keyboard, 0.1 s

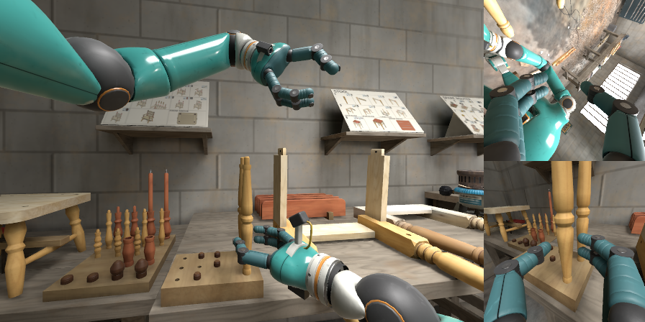R 17 165 375, -62 0 78, 78 0 62, 39, tips 0 -29 145, 12 27 147, -12 28 147. L 132 -137 310, 65 57 -51, 66 -75 0, 48, tips 0 33 145, 12 -32 146, -12 -32 146. Base. Head 5 0. Camera 960, 0 0 100, 100 0 0

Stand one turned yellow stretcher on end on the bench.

R> w1
